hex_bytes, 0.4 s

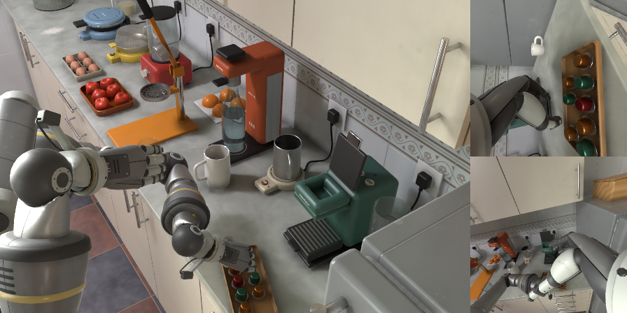R -178 512 644, -15 61 78, 98 1 19, 81, tips 13 -10 103, 18 89 104, 3 90 105, -11 90 102, -24 88 86. L 8 1024 846, 25 79 56, -91 0 41, 22, tips 13 -15 105, 12 -64 105, 5 -37 62, -8 -34 56, -18 -33 50. Camera 1101, -1 62 78, 100 1 0

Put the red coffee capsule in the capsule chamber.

8008008008008008000008008008008008008008008008008008008008008008009B28A2912800800800C918017C97FE80582C8007F780180A8018017EC80A801801
